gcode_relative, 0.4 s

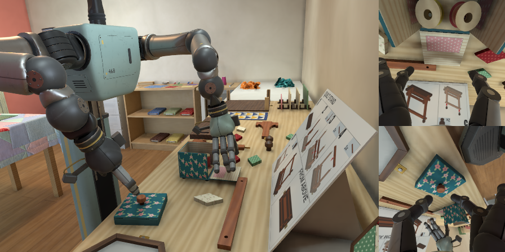R 422 -383 90, 17 43 -89, -89 46 5, 36, tips 0 -28 145, 23 103 129, 0 26 146, -23 98 133. L 606 -102 66, 25 2 -97, -9 100 -1, 115, tips 0 67 145, 23 -103 129, 0 -65 147, -23 -100 131. Camera 812 -830 397, -41 87 -28, 91 41 -6

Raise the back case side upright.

T1 G91 G1 X0.0 Y0.0 Z0.0 A0.0 B0.0 C0.0 S36.3
T1 M100 (ring) 0.0 -1.0 1.0
T2 G91 G1 X0.1 Y0.9 Z-25.8 A-0.3 B0.3 C0.5 S114.2
